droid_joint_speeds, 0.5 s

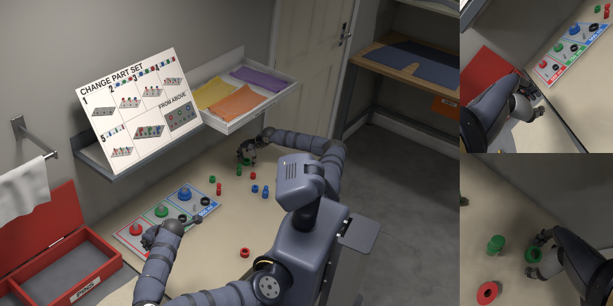R joints 44 81 -55 78 76 -42 16, 528 -608 19, 0 1 -100, 96 -27 0, 58, tips 15 10 124, 24 83 125, 6 83 125, -10 40 66, -21 40 59. L joints 117 57 -107 130 76 -61 54, 460 150 189, 0 0 -100, -91 42 0, 21, tips 16 -29 124, 21 -65 125, 4 -64 125, -13 -65 122, -27 -67 109. Torso joints 619. Base. Camera -209 986 1431, 36 -70 -62, -87 -49 4

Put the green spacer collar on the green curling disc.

[0.00, 0.00, 0.00, 0.00, 0.00, 0.00, 0.00, 0.55, 0.000, 0.014, 0.000, 0.000, -0.018, 0.000, 0.000, -0.017, 0.000, 0.000, 0.000, 0.000, 0.000, 0.000, 0.000, 0.00, 0.00, 0.00, 0.00, 0.00, 0.00, 0.00, 0.78, 0.000, 0.000, 0.000, 0.000, 0.000, 0.000, 0.000, 0.000, 0.000, 0.000, 0.000, 0.000, 0.000, 0.000, 0.000, 0.000, 0.000, 0.000, 0.000]
